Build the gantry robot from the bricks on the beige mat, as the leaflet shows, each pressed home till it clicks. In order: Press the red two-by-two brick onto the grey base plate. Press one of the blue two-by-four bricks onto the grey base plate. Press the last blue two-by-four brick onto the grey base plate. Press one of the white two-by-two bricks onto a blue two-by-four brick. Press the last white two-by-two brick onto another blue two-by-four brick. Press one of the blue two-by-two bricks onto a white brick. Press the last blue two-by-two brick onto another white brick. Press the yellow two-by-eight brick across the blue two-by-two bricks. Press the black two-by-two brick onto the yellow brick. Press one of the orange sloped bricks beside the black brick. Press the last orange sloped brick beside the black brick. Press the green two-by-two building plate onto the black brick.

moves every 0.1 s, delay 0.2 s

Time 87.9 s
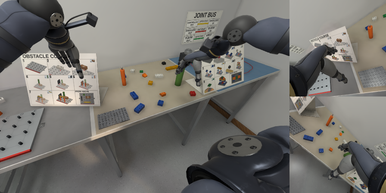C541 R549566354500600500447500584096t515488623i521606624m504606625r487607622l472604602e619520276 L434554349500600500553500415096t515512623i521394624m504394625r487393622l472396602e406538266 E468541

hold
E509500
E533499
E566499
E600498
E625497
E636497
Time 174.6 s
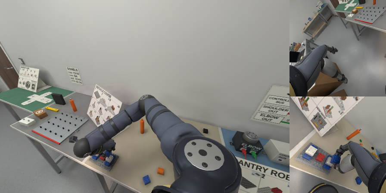C531 R449650339500600500540500592025t513526624i523566625m508567626r490543556l478542551e505576351 L375575225500600500582500443096t515512623i523394624m506394625r490460567l479461560e396559137 E444531

R500504500500501500500
R500508501500502500500t507536485
R501511501500503500500
R501513501501504500500
R500512500
R500509500500501500500
R500506500
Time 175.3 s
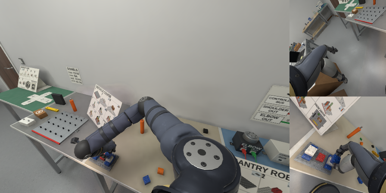C531 R449655340500600500544500590025t515526624i523566625m508566625r490543556l478542551e504579350 L375575225500600500582500443096t515512623i523394624m506394625r490460567l479461560e396559137 E444531

R500505500
R500505500
R501506500
R501509500
R500511500
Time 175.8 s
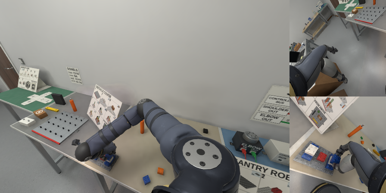C531 R449658340500600500545500590025t515526624i523566625m508566625r490543556l478542551e503581350 L374575225500600500582500443096t515512623i523394624m506394625r490460567l479461560e396559137 E444531

hold
hold
hold
R501504500499497498500
R501498500499494498500e500493502
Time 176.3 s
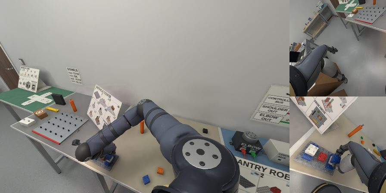C531 R448658341500600501545499589025t515526624i523566625m507566625r490543556l478542551e503581350 L374575225500600500582500443096t515512623i523394624m506394625r490460567l479461560e396559137 E444531

R501498500499495498500
R501499500
R501501499500499500500
R501503499t503536485m498482492
R501505500
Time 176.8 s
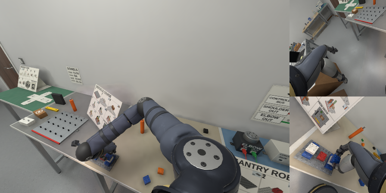C531 R449657340502600500539499592025t516526624i523566625m507566625r490543556l478542551e504579350 L375575225500600500582500443096t515512623i523394624m506394625r490460567l479461560e396559137 E444531

R500507500
R501509500
R501510500
R501508500
hold
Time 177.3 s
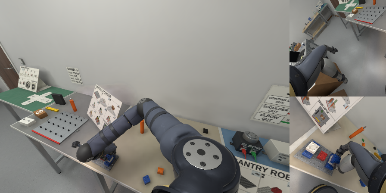C531 R449659340501600500539499592025t515526624i523566625m506566625r490543556l478542551e503580350 L374575225500600500582500443096t515512623i523394624m506394625r490460567l479461560e396559137 E444531

hold
R501505500t502528491i499486496m499486495
R500503500t501510498i500495499m500495499
R500502500t500499500i500501500m500501500
R500501500t500498500i499502500m500502500
Rt500497500i499503500m500503500
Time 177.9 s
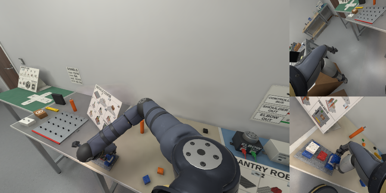C531 R449659340501600500539499592026t515525624i523566625m506566625r490543556l478542551e503580350 L374575225500600500582500443096t515512623i523394624m506394625r490460567l479461560e396559137 E444531

Rt500497500i500504500m500504500
Rt500491500i501510500m500509500r500498503l500499504
Rt500493500i501507500r500499503l500499503
Rt500496500r500498507l501498506
Rr500500504l500500503
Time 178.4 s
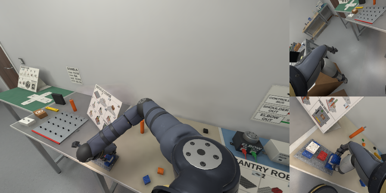C531 R449659340502600500539499592038t515520624i523573625m506572626r490543557l478541551e504580350 L375575225500600500582500443096t515512623i523394624m506394625r490460567l479461560e396559137 E444531

R500496500r500500504l500500503
R500490500r500500502l500500502
R500479500r500500502
R500464499
R500451499r500500501l501500501e505476506
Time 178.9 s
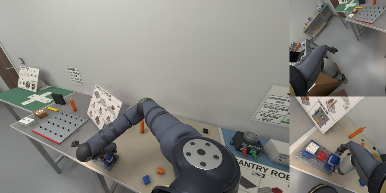C531 R449657340502600500539499592046t515516624i523577625m506577626r490541564l478540557e504579350 L375575225500600500582500443096t515512623i523394624m506394625r490460567l479461560e396559137 E444531

R500442500r500499501e502461506
R500438500e499447505
R500437500r500499501l500499501e499439500
R500437500e501433495
R500438500e503432489
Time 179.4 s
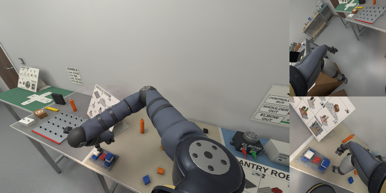C531 R449631339501600500539500592046t515516624i523577625m506577626r490541565l479540559e506563353 L375575225500600500582500443096t515512623i523394624m506394625r490460567l479461560e396559137 E444531

R500441500e506438486
R501449500e508456488
R500462500e507473492
R500476500e504484494
R500486501e502489495
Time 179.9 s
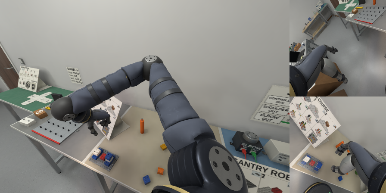C531 R449600340501600500539499592046t515516624i523577625m506577626r490540566l478539560e509532349 L375575225500600500582500443096t515512623i523394624m506394625r490460567l479461560e396559137 E444531

hold
hold
hold
R500500500 B500500504
B500500517
